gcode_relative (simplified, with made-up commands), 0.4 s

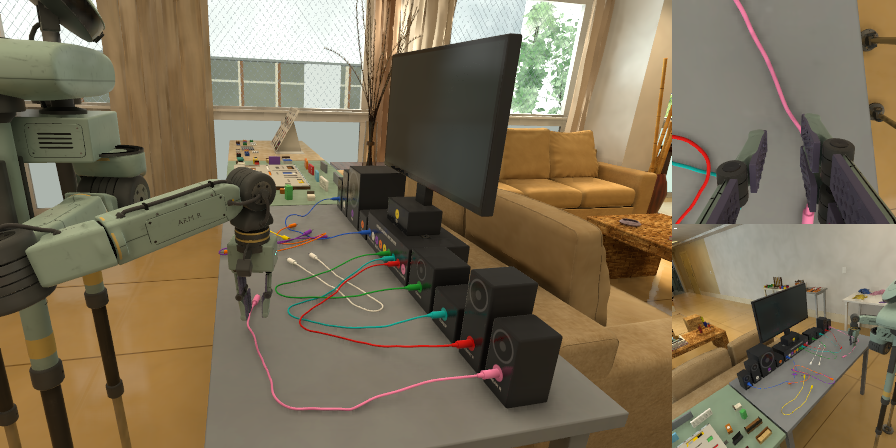R 505 -190 67, 2 6 -100, -97 26 0, 26. Base. Camera 480 -927 487, 23 92 -32, 97 -23 4

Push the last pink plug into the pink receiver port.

M100 (base) 0.8 69.5 0.0
